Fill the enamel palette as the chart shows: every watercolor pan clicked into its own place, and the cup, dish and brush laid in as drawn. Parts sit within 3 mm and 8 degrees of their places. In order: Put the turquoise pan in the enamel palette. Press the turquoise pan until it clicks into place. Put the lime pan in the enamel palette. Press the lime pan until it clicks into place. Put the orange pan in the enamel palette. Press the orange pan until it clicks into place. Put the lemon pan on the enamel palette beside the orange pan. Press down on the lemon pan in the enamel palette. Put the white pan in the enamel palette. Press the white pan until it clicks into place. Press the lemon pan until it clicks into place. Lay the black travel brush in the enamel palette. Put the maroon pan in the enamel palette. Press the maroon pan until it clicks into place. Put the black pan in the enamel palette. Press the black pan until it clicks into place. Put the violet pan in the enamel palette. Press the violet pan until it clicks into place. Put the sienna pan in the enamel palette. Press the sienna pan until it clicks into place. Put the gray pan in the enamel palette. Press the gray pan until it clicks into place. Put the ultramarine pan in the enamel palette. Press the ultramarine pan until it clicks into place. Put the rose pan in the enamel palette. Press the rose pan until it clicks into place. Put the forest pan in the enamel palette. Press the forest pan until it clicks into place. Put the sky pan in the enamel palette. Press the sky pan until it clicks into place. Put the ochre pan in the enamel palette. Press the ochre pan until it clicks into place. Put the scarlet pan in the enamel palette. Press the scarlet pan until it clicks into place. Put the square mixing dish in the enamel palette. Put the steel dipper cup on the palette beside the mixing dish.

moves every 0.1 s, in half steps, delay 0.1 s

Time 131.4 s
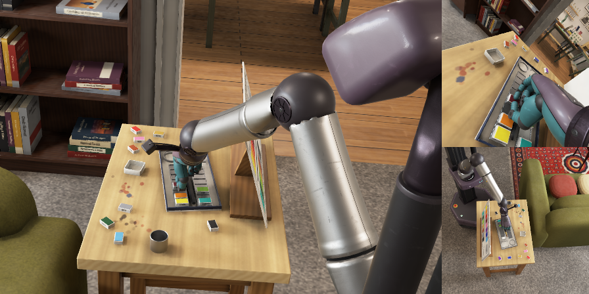C531 R490700529500600500483499599000t518535606i519554608m506543574r490540566l479539560e540595444

R502528496
Rt500503501
R502526494
Rt500503501
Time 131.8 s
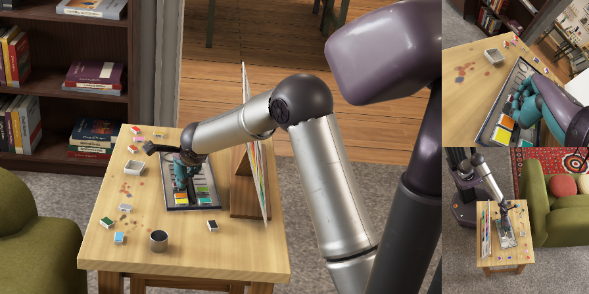C531 R490700529499600501483498599000t517539605i520552606m506543574r490540566l479539560e539596445

Ri499501501
hold
R504520495t500495502i498507502
R504502495i499508502
R504482495t501493503i499509503
R505472487t501492504i498509505
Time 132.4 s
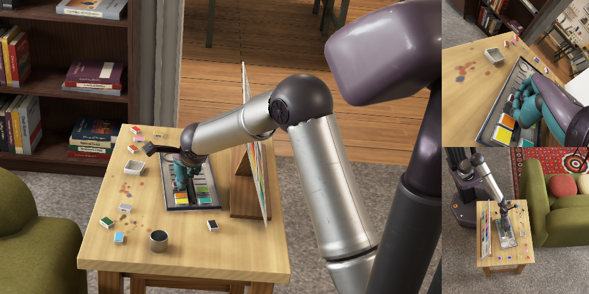C531 R490701529499600501483499599000t517540604i519554605m506544574r490540566l479539560e539596444

R509470473498498499500t501489502i498512503
R517478453500496500500t499487500i498513499
R526486433500492500500t499489500i499510498
R541494411500490500500i500504499
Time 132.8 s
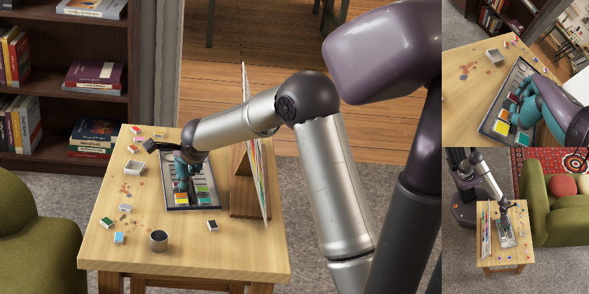C531 R492697524500600500482500598017t518525607i517570608m506544574r490540566l479539560e542591439

R556498398500488500500t499498499
R568500390500488500500
R578500392500488500500
R577500404498490499500e547462433
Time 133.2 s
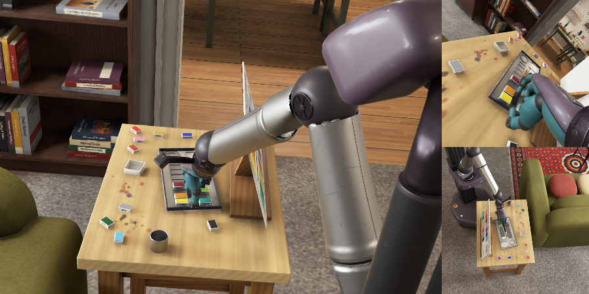C531 R499697511500600501477499597022t517521606i517572608m506543574r490540566l479539560e546586430

R570500421498492499500e544472447
R552504444e530482465
R534508464
R519510480
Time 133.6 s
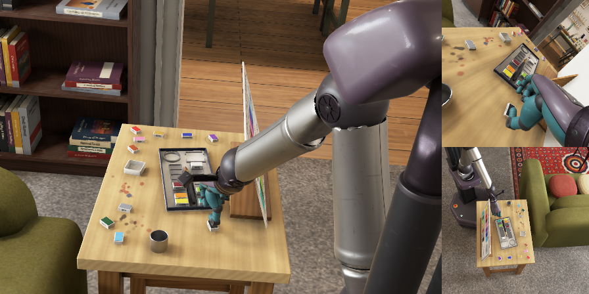C531 R510697497500600501472499596022t516521606i517572608m506543574r490540566l479539560e552580420

R510508491
hold
hold
hold
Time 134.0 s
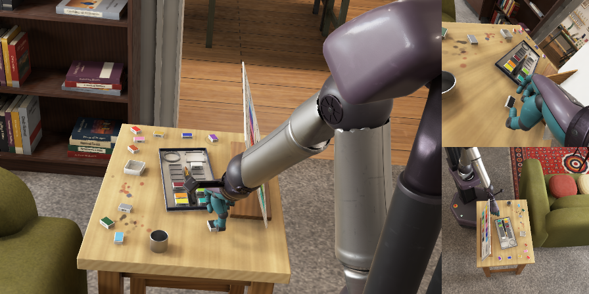C531 R512698495500600500472500596022t516521606i517572608m506544574r490540566l479539560e552580419

R503500499
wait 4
R501510498
R501522498500498500500
R501528498
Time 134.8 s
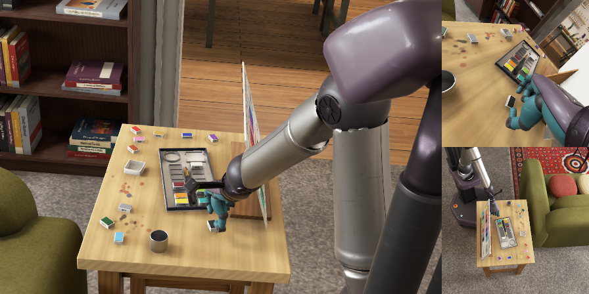C531 R512699495500600500472500596022t516521606i517572608m506544574r490540566l479539560e552580419

R503524499t501505500i500495500
R503516499
R503510499i500495500
R503504499t500502500i501495500
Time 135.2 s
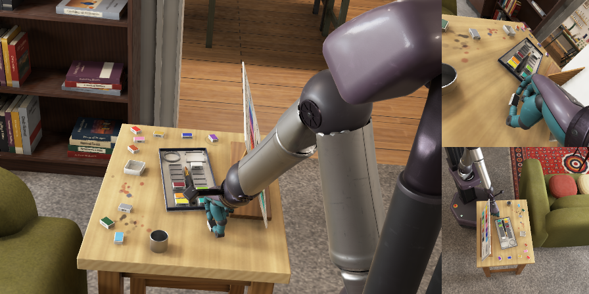C531 R512703495500600500471500596016t517525606i517568608m506543574r490540566l479539560e546582419

R503500499t499497500i500499500
Rt500500499i501497499m500500499r500500499l500500499
Rt500504498i501495497m500500497r500500497l500500497
R503490499t501507498i501494497
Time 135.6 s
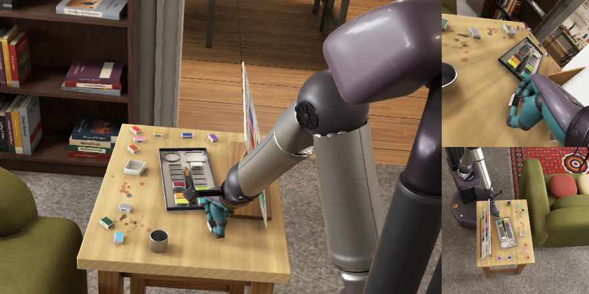C531 R512703495500600500471500596016t517524606i518566608m506543574r490540566l479539559e545582419

R502476501m500500497r500500497l501500497
R502460501t500507498i501491497m500500497r500500497l501501498
R500444500t500507498m500500497l501501498
R496426498500496500500m500500497r500500497l500500498
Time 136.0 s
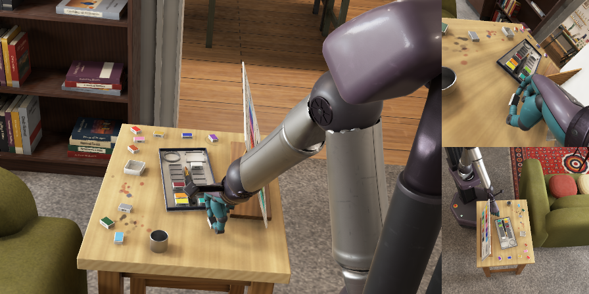C531 R512700495500600500471500596014t518526606i517566608m506544570r490540562l479540556e549581419

R487408499500490500500m500500497l500500498
R465394496500474500500m500500497r500500497l500500498
R439386496500456500500
R421390497500440500500m500500497r500501498l500501498
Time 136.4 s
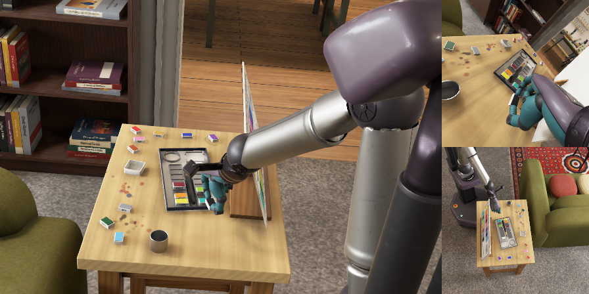C531 R508685495500600500464500593014t518526607i517566608m506544566r491540559l479540553e562578416

R417398502500432500500
R428402511499428502500
R445402523499426502500m500501499r499501499l500501499
R466398536499426502500
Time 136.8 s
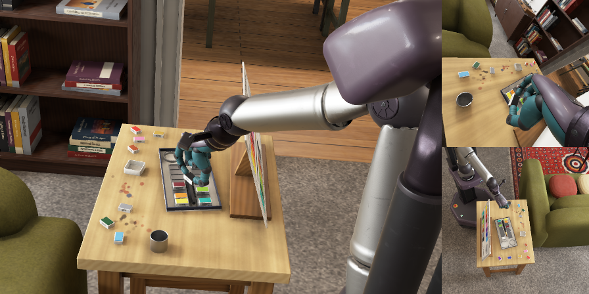C531 R496669496501600500433501575014t518526607i517566608m506544564r491541557l479541552e568577417

R484394548499426502500e542520572
R502392557499426502500r500501499
R514390564499426502500
R524388566499426502500
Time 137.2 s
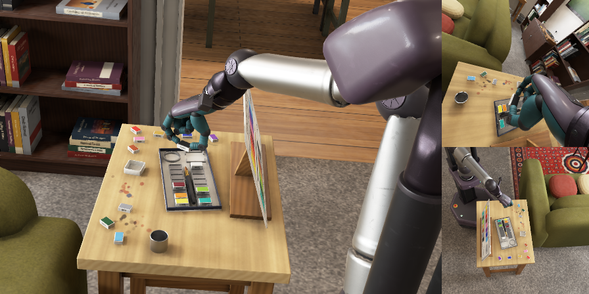C531 R493650505501600500407501537015t518526607i517566608m506545563r490542556l478542551e575581431

R527388565499428502500
R524400556499436502500
R519414543499446502500
R514434530500460500500
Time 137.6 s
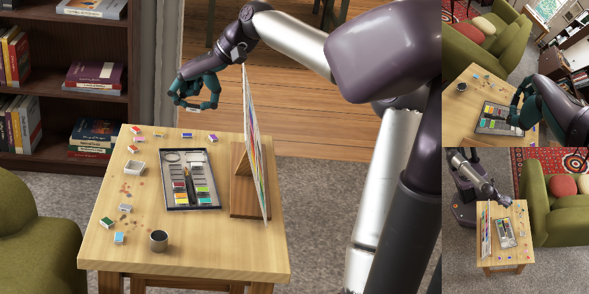C531 R496635513500600500400500505015t518526607i517566608m506545563r490542556l478542551e577587443

R510450517500472500500
R505468509500482500500
R503480503
hold
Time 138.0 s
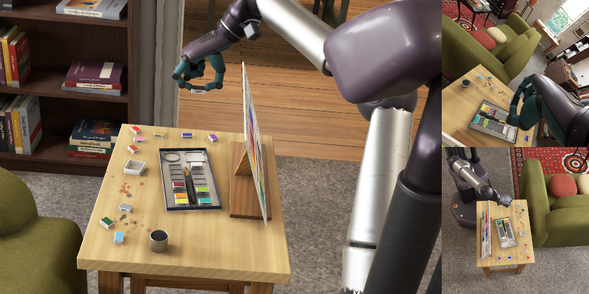C531 R497627516500600500401500489015t518526607i517566608m506545563r490542556l478542551e575593452

hold
hold
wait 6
B500499501
B500496503
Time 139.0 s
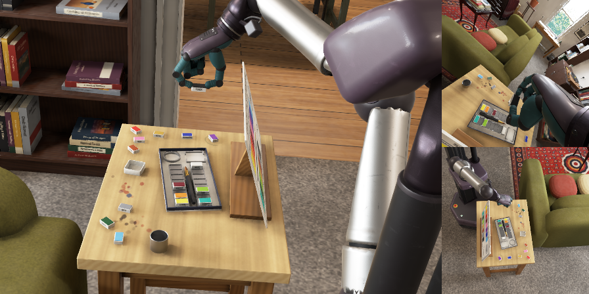C531 R497627517500600500401500488015t518526607i517566608m506545563r490542556l478542551e574594453

R501500498 B500492506
B499488509
B499484512
B500480516
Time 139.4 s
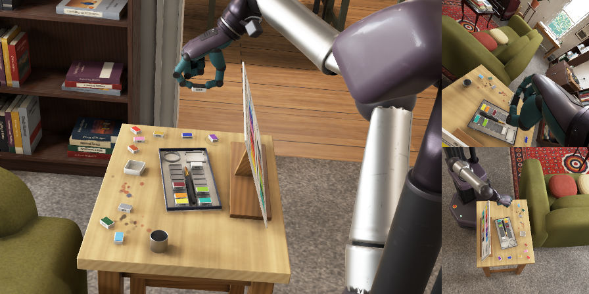C531 R498627517500600500401500486015t518526607i517566608m506545563r490542556l478542551e577594455

R503498499 B500476519
B499473522
B499469525
B499465528
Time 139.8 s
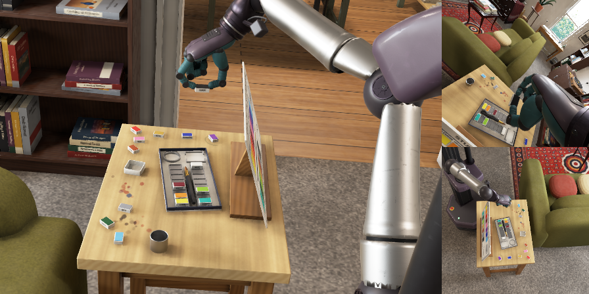C531 R500627517500600500402500481015t518526607i517566608m506545563r490542556l478542551e581594458

B500461530
B500458533
B500455536
R503498499500498500500 B499452538
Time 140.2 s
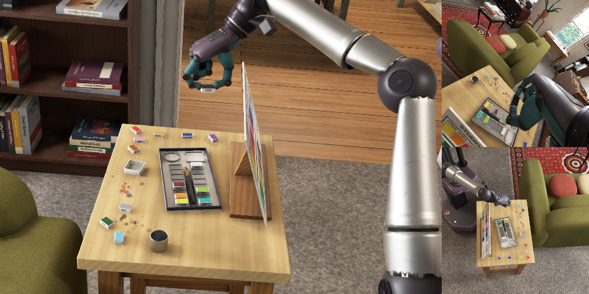C531 R503627517500600500404500472015t518526607i517566608m506545563r490542556l478542551e589594466

B500449541
Rt500508496 B500445543
B500442545
B500440547
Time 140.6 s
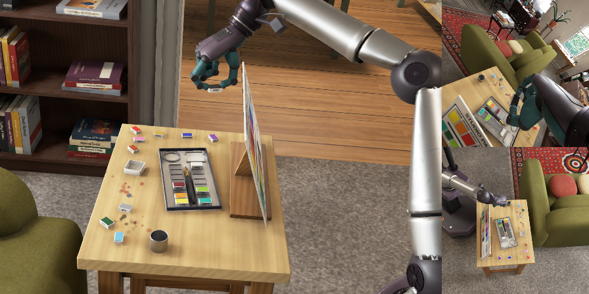C531 R507627517500600500409500458015t518526607i517566608m506545563r490542556l478542551e601594482

B500438549
B500436551
B500434553
B501432554
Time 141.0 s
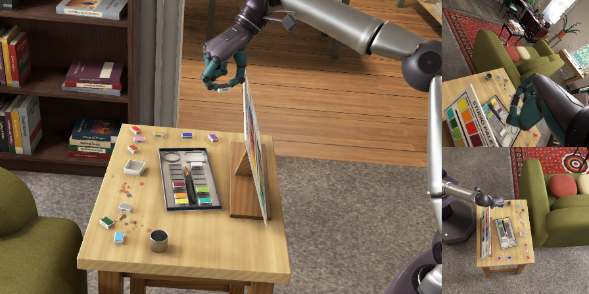C531 R512627519500600500417500444015t518526607i517566608m506545563r490542556l478542551e610594498

B501431555
B501429556
B501428557
B501427558
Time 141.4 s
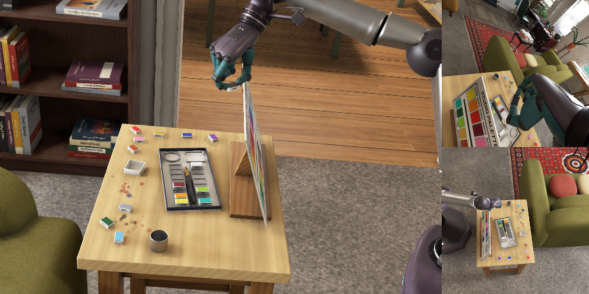C531 R516627521500600500426500433015t518526607i517566608m506545563r490542556l478542551e615594513

B501426559
B501425560
B501425560
B501425559
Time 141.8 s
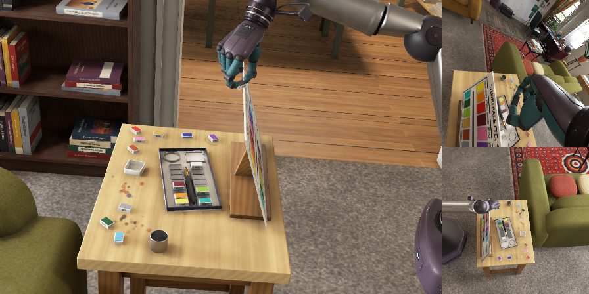C531 R521627524500600500439500420015t518526607i517566608m506545563r490542556l478542551e619594534

B501425559
B501426559
B501426559
B500427558
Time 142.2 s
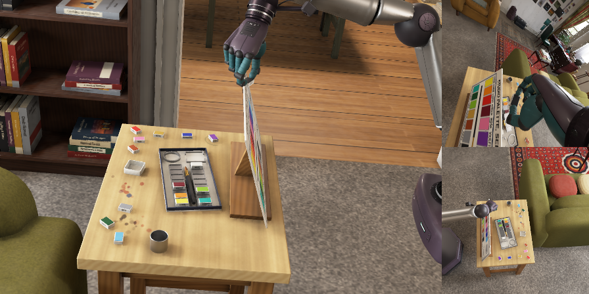C531 R525627529500600500457500410015t518526607i517566608m506545563r490542556l478542551e619594562

B500428557
B501429556
B501430555
B501432554
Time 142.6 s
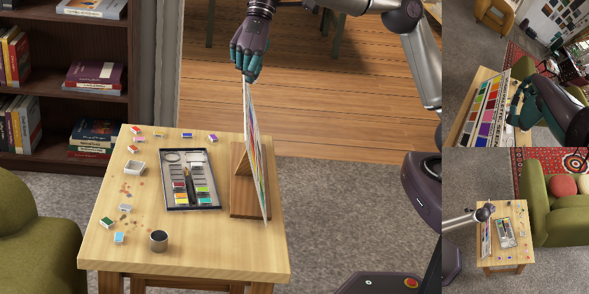C531 R528627534500600500471500404015t518526607i517566608m506545563r490542556l478542551e617594578

B500434552
B500436551
B500438549
B500441547
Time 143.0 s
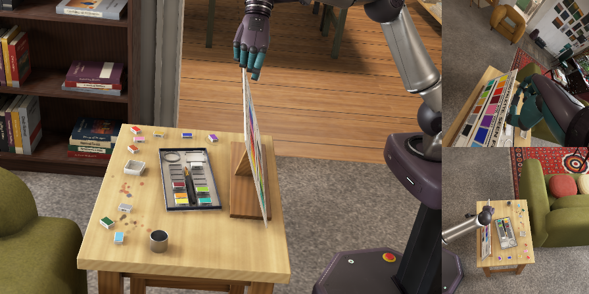C531 R530627539500600500489500401015t518526607i517566608m506545563r490542556l478542551e609594601

B500443545
B500446543
B500449541
B500452539
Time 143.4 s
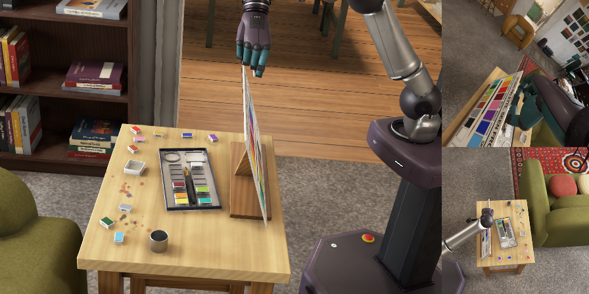C531 R531627543500600500501500400015t518526607i517566608m506545563r490542556l478542551e603594611

B500455536
B499458533
B499461530
B499465528
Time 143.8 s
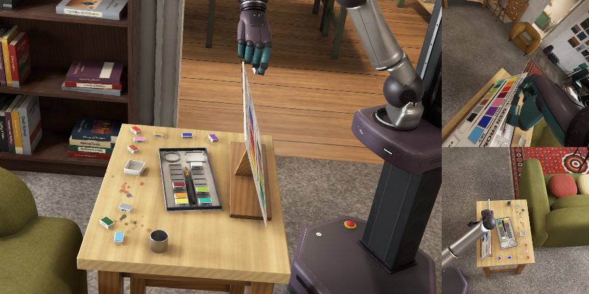C531 R531627547500600500514500401015t518526607i517566608m506545563r490542556l478542551e593594625

B500469525
B500473522
B499477518
B499480515
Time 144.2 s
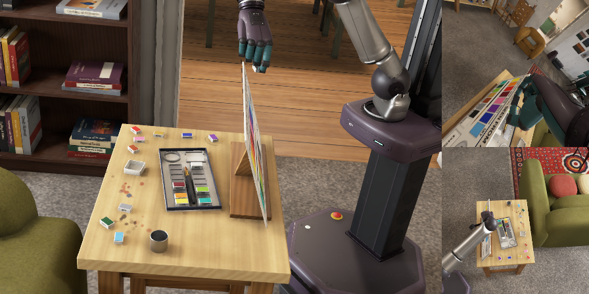C531 R531627549500600500520500402015t518526607i517566608m506545563r490542556l478542551e589594630

R504498502 B499484512
B500488510
B500493506
B500497503
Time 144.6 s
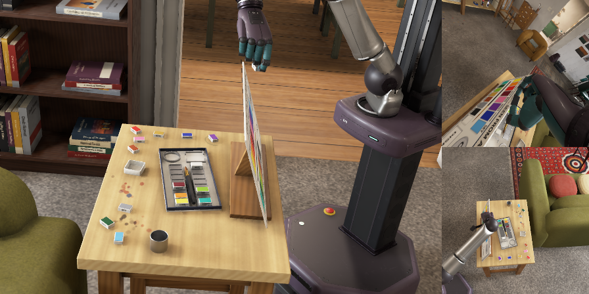C531 R531627550500600500524500403015t518526607i517566608m506545563r490542556l478542551e586594633

hold
hold
hold
hold
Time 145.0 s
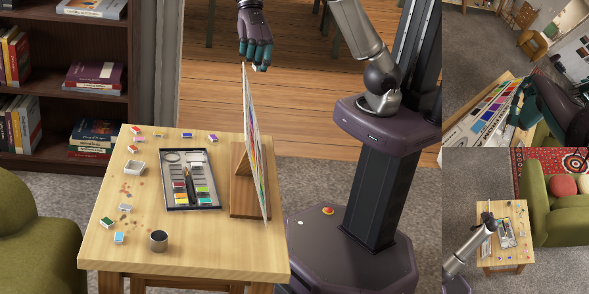C531 R531627550500600500525500403015t518526607i517566608m506545563r490542556l478542551e585594634

B501498502
B503492507
B505484513
B508477519
B510471525
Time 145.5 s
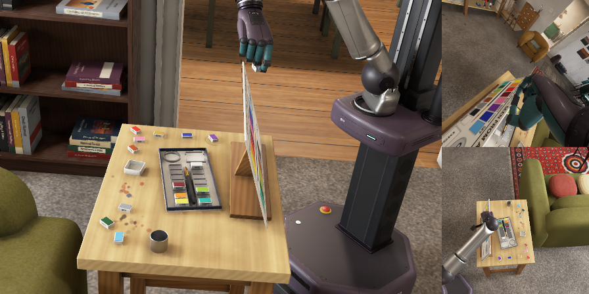C531 R531627549500600500527500404015t518526607i517566608m506545563r490542556l478542551e583594634

B513464531
B515458536
B518453540
B520449545
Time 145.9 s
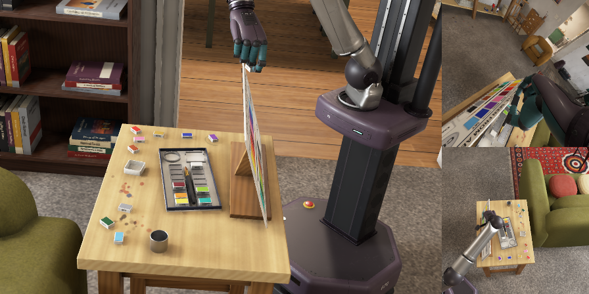C531 R527627548500600500535500406015t518526607i517567608m506545563r490542556l478542551e571594637

B521445549
B522441552
B524438554
B525436556
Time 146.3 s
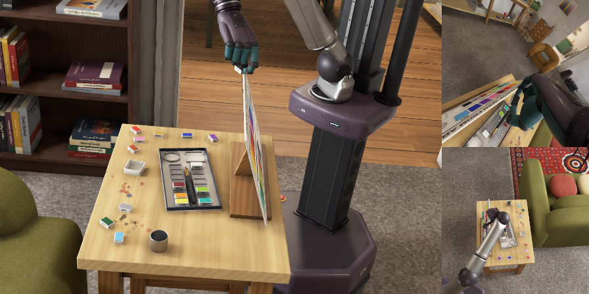C531 R520627544500600500550500414015t518526607i517567608m506545563r490542556l478542551e545594639

B525435557
Rt499507496 B525434557
B526434557
B526436556
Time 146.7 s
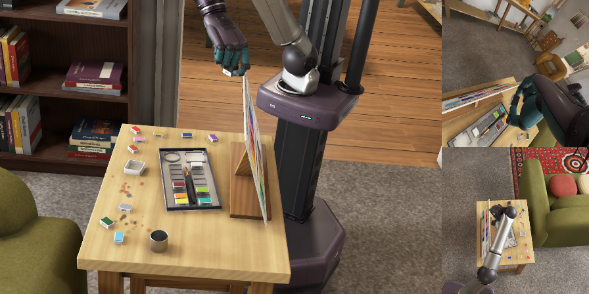C531 R514627540500600500563500422014t518526607i517567608m506545563r490542556l478542551e528594638

B525438555
B523440553
B521443550
B520447546
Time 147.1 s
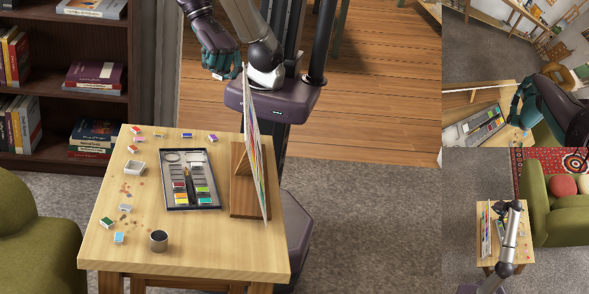C531 R509627533500600500575500434014t517526606i517567608m506545563r490542556l478542551e506594633

B518452542
B516457538
B514462533
B511468527
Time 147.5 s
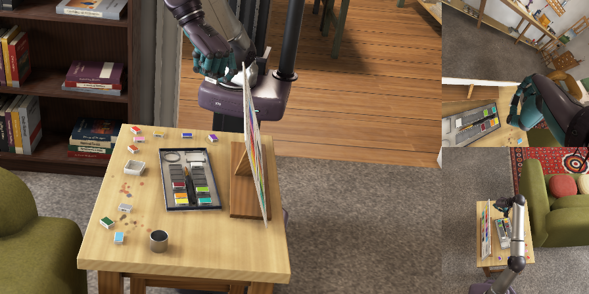C531 R505627528500600500583500445014t517526606i517567608m506545563r490542556l478542551e489594626

B509475521
B506482515
B503490509
hold
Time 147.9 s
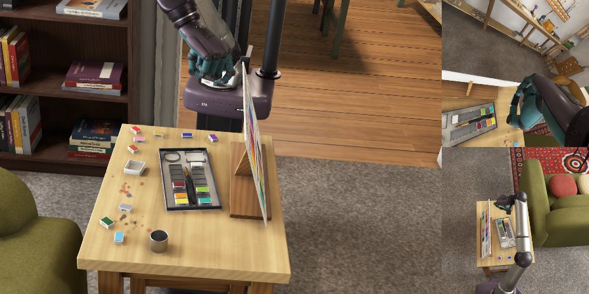C531 R503627525500600500587500450014t517526606i517567608m506545563r490542556l478542551e481594622

hold
hold
hold
R499502502
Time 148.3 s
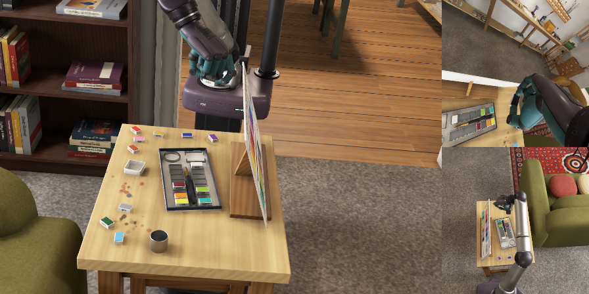C531 R504627525500600500587500451014t517526606i517567608m506545563r490542556l478542551e480594622

R500520506500496500500
R499546513500492500500
R499586519500486500500
R496618526500480500500
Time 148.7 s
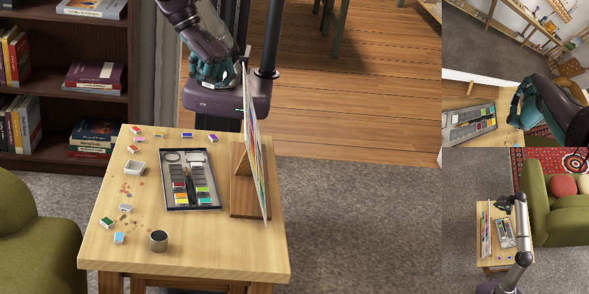C531 R504631526500600500588500453014t517526606i517567608m506545563r490542556l478542551e479594623

R494640534500474500500
R495650539498468499500
R497650544498464499500
R497646544500464500500
